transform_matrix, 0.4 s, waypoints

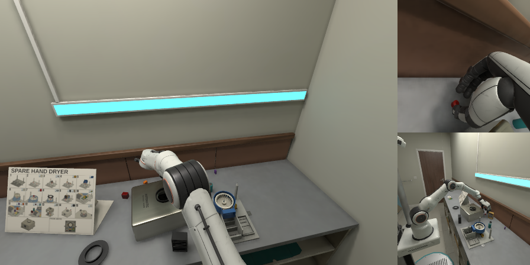R 827 129 48, 3 -4 -100, 77 -64 5, 27, tips 22 42 177, 34 90 178, 9 90 178, -14 57 94, -30 55 85. Base. Camera 31 136 776, 86 -21 -47, -24 -97 0
matrix: 0.642 0.766 0.035 0.827 0.767 -0.641 -0.038 0.129 -0.007 0.051 -0.999 0.048; gripper: 0.027; thumb: 0.022 0.042 0.177; index: 0.034 0.090 0.178; middle: 0.009 0.090 0.178; ring: -0.014 0.057 0.094; little: -0.030 0.055 0.085
base: 0.000 0.000 0.000

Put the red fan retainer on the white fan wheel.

matrix: 0.648 0.761 0.033 0.826 0.761 -0.647 -0.040 0.126 -0.009 0.051 -0.999 0.022; gripper: 0.026; thumb: 0.021 0.042 0.177; index: 0.034 0.090 0.177; middle: 0.009 0.090 0.179
